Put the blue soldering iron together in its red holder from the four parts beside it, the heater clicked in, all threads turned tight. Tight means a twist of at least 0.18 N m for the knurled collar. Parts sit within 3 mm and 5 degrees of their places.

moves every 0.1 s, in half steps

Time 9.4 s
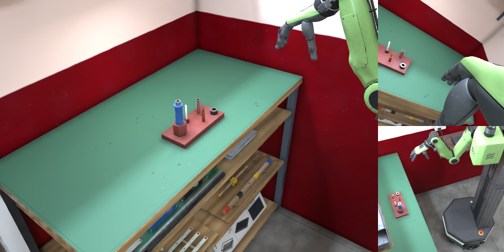C535 R569605483500600500436500577096t515488623i521606624m504606625r487607622e615615435

hold
Rm500498500
Ri498500500m500481499r500489501
Ri496500500m500456485r500458494
Ri495500500m502444462r502436467
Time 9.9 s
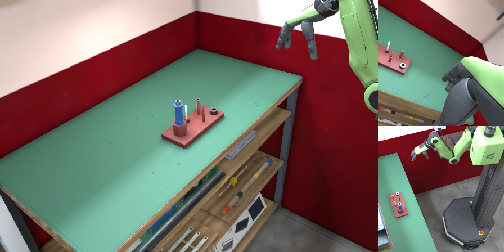C535 R569605483500600500436500577087t515488623i518605624m504574618r487579621e615615435

Rm502457456r503447447
Ri498500500m502481467r502476456
Rr501496477
Rm500499493r500499493
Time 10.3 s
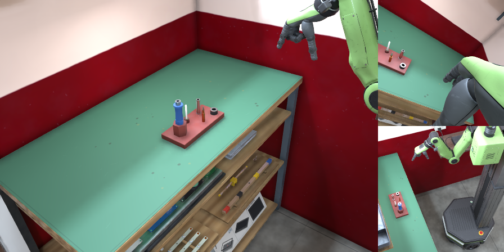C535 R569605483500600500436500577072t515488623i516605624m506544578r490540571e615615435

Rt500501500i499499500m500500496r500500495
Rt500509501i499491501
Rt500512501i500489501
Rt500515501i500485501
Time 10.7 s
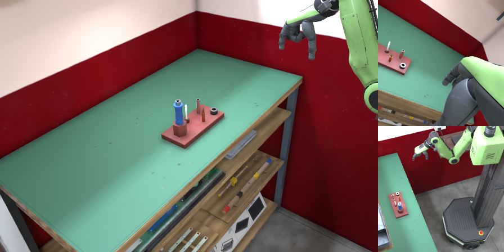C535 R569605483500600500436500577057t515497624i515595625m506544575r490540566e615615435

Rt500513500i500487500
Rt500513500i500487500
Rt500514500i500488500
Rt500513500i500488500
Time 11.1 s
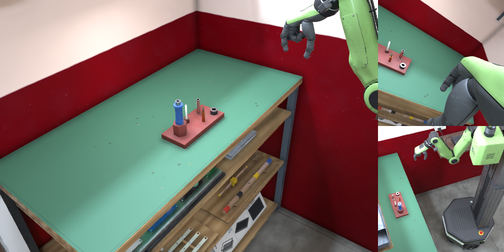C535 R569605483500600500436500577033t515514624i515579625m506544575r490540566e615615435

Rt500511500i500488500
Rt500509500i500488500
Rt500508500i500493500
Rt500508500i500495500
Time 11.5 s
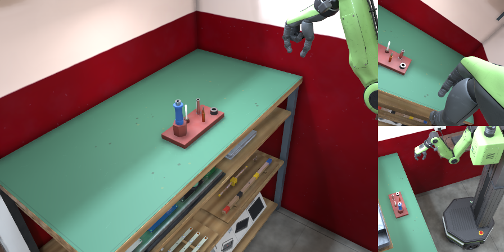C535 R569605483500600500436500577016t515525624i515567625m506544575r490540566e615615435

Rt500503500i500497500
Rt500503500
Rt501507498i501491498m500500499r500500499
Rt500501500i500499500
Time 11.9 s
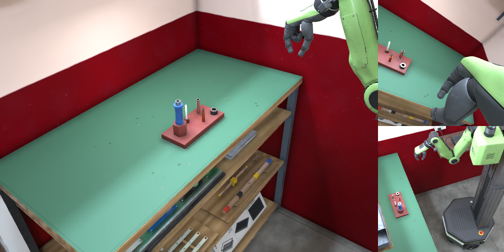C535 R569605483500600500436500577007t516531624i516561625m506544574r490540566e615615435

Rt500507498i500493498m500500499r500500499
Rt499498501i499504501m500500501r500500501
Rm500500501r500500501
hold
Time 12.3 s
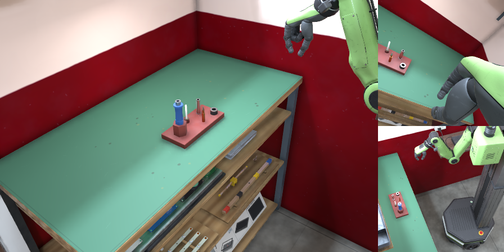C535 R569605483500600500436500577008t515530624i515563625m506544575r490540566e615615435

hold
B500500501
B501500506
B502500515
B502500525
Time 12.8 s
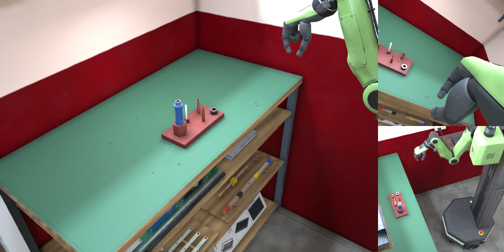C535 R566605482500600500434500575009t515530624i515564625m506544575r490540566e613615435

R498500500 B503500534
B505500543
R498500500 B506500551
R496500500 B506500559
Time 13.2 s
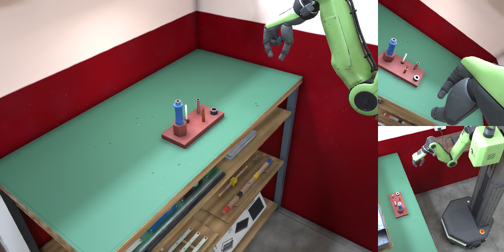C535 R551605477500600500425500566009t515530624i515564625m506544575r490540566e603615435

B507500565
B508501570
B508501574
B508501577
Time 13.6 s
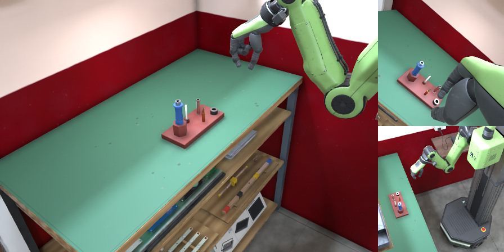C535 R530605465500600500414500552009t515530624i515564625m506544575r490540566e586615434

B508501579
B508501579
B509501578
R500500498 B509501577
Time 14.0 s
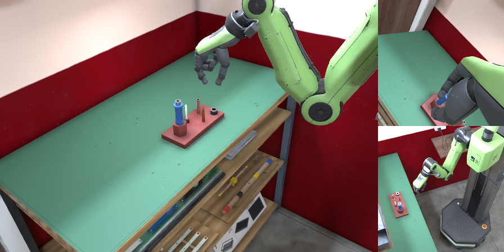C535 R504605441500600500404500527009t515530624i515564625m506544575r490540566e569615427

B508501573
B507501569
B507501563
B506501557
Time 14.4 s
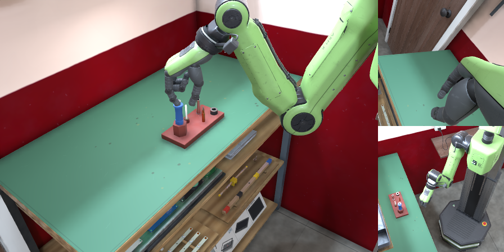C535 R488605418500600500400500505009t515530624i515564625m506544575r490540566e554615418

B505501549
B504500542
B503500533
R502498502 B502500524
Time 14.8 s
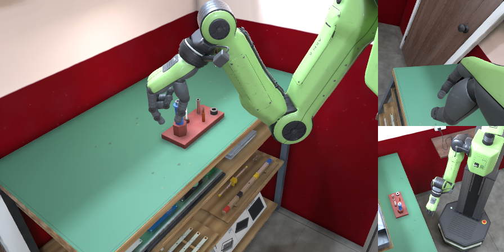C535 R481605402500600500400500492009t515530624i515564625m506544575r490540566e547615411

B502500514
hold
hold
hold
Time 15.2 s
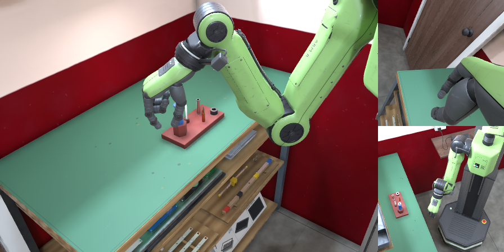C535 R480605399500600501401500490009t515530624i515564625m506544575r490540566e545615410

R502500500
hold
hold
hold
R500494500e500494500
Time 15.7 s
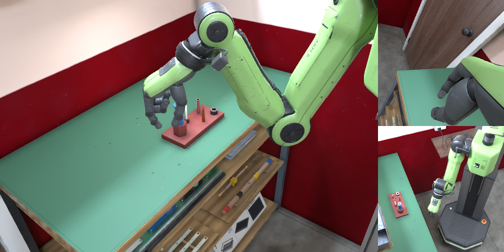C535 R480605400500600501401500490009t515530624i515564625m506544575r490540566e546615410

R500478500e500478500
R500462500e500464500
R500454500e496456500
R500452500e494456498
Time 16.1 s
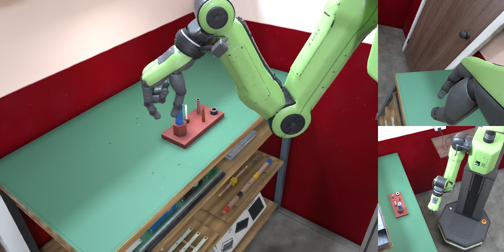C535 R480597400500600501401500490009t515530624i515564625m506544575r490540566e545608410

R500456500e496458500
R500466500e506462500
Re510478499
hold
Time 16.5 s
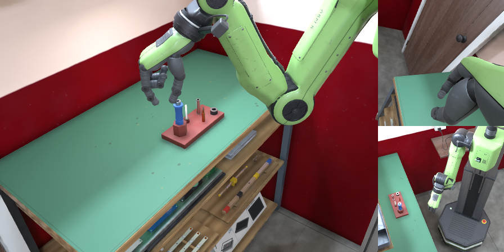C535 R480590400500600501401500490009t515530624i515564625m506544575r490540566e546600410

hold
hold
hold
hold
R502500500500502500500
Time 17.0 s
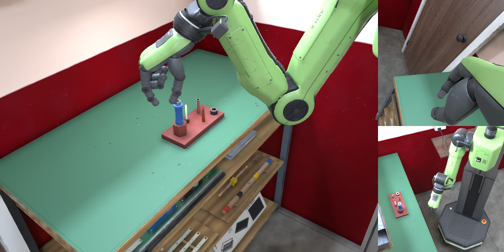C535 R480591400500600501401500490009t515530624i515564625m506544575r490540566e546600410

R502504506498506498500
R503512512498512496500
R503522520496518494500
R505528528494524494500
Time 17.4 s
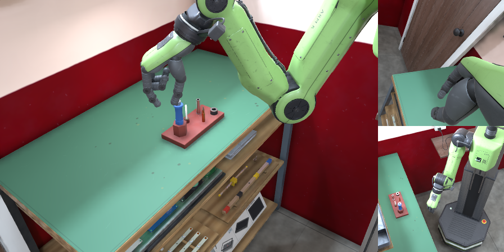C535 R481593402503600498400503498009t515530624i515564625m506544575r490540566e547601413

R508532534494530494500
R508538540494536494500
R510542548494540492500
R513544555494544494500
